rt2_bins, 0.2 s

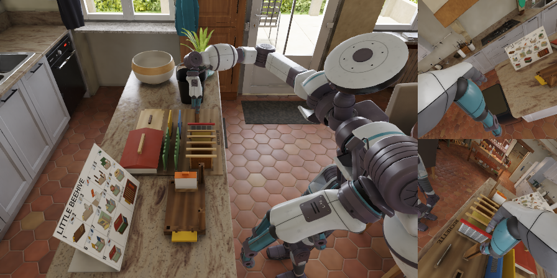R 592 -444 1140, 0 1 -100, 12 99 1, 19, tips 21 31 153, 23 85 155, 9 54 93. L 525 543 1493, 0 0 -100, -100 0 0, 119, tips 21 14 152, 30 -130 154, 6 -130 154. Base. Camera 712 768 1986, -12 -74 -66, -99 14 2

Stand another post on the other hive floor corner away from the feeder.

0 128 117 121 128 128 128 215 128 128 128 128 128 128 128 128 128 128 128 128 128 128 128 0 128 128 128 128 128 128 128 128 128 128 128 128
